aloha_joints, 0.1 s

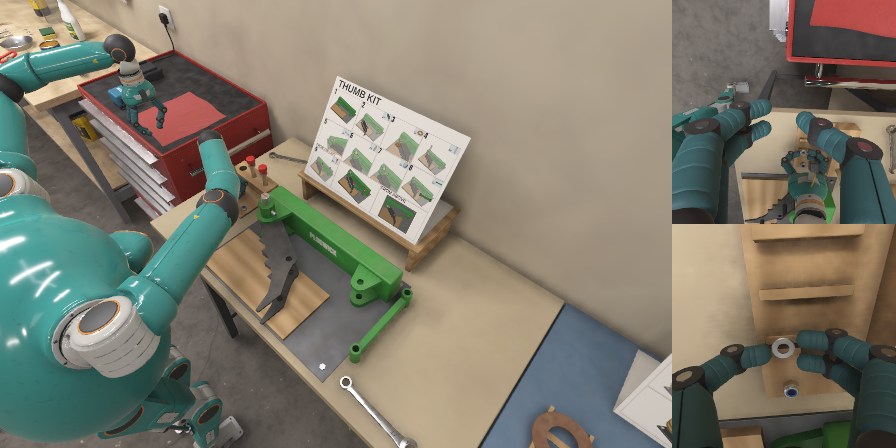R joints 102 0 -77 44 86 -83 65, 495 157 17, 5 0 -100, 100 -1 5, 21, tips 0 -19 129, 12 18 131, -12 18 131. L joints 109 93 -82 100 -70 97 30, 426 386 226, 0 0 -100, 100 -1 0, 23, tips 0 20 146, 12 -20 146, -12 -20 147. Torso joints 473. Base. Camera 81 -682 900, 49 44 -75, 67 -74 0
[1.895, 1.621, -1.437, 1.749, -1.222, 1.688, 0.532, 0.18, 0.000, 0.020, 0.146, 0.012, -0.020, 0.146, -0.012, -0.020, 0.147, 1.772, -0.003, -1.340, 0.775, 1.505, -1.454, 1.138, 0.17, 0.000, -0.019, 0.129, 0.012, 0.018, 0.131, -0.012, 0.018, 0.131, 0.473, 0.000, 0.000, 0.000]

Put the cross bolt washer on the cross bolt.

[1.896, 1.621, -1.436, 1.748, -1.222, 1.688, 0.531, 0.18, 0.000, 0.020, 0.146, 0.012, -0.020, 0.146, -0.012, -0.019, 0.147, 1.771, -0.004, -1.341, 0.772, 1.504, -1.452, 1.137, 0.10, 0.000, -0.015, 0.130, 0.012, 0.013, 0.131, -0.012, 0.013, 0.131, 0.473, 0.000, 0.000, 0.000]
